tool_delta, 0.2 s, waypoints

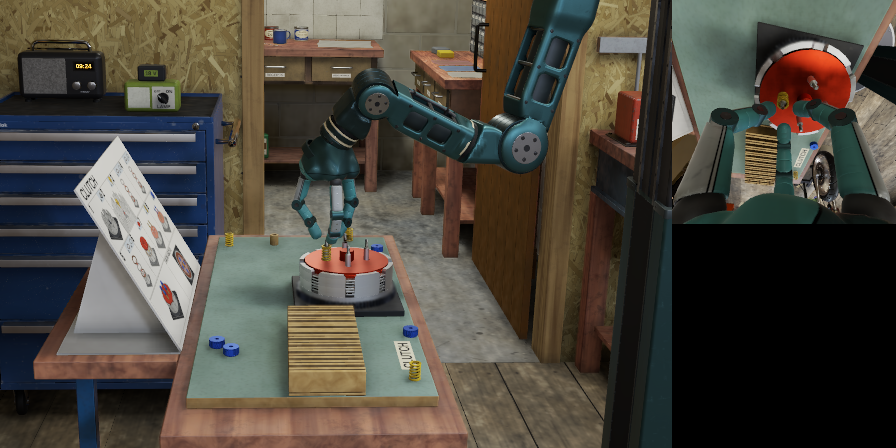R -4 460 1570, 0 100 -1, 96 0 -27, 24, tips 0 -20 152, 18 11 152, -18 10 153. Base. Camera 597, 0 27 96, 100 -2 0

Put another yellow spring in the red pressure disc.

R473518478500500500503t500498500i501501500m498501500 B500500500
